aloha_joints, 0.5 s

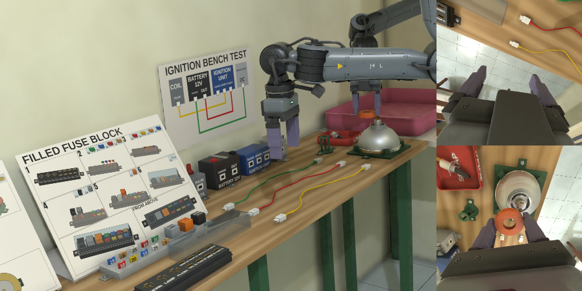R joints 11 52 -42 105 -73 -44 22, 309 -302 140, 1 -1 -100, -100 -8 -1, 57. L joints -13 -7 18 115 -12 -101 -7, 337 318 196, 0 0 -100, 0 -100 0, 94. Torso joints 661. Base. Camera -175 1475 547, 50 -83 -25, -87 -49 -11
[-0.228, -0.119, 0.313, 2.011, -0.211, -1.762, -0.124, 1.00, 0.189, 0.909, -0.741, 1.838, -1.273, -0.761, 0.380, 0.60, 0.661, 0.000, 0.000, 0.000]

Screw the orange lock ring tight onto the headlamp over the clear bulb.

[-0.230, -0.118, 0.311, 2.013, -0.211, -1.763, -0.122, 1.00, 0.124, 1.026, -0.759, 1.903, -1.169, -0.702, 0.135, 0.50, 0.660, 0.000, 0.000, 0.000]
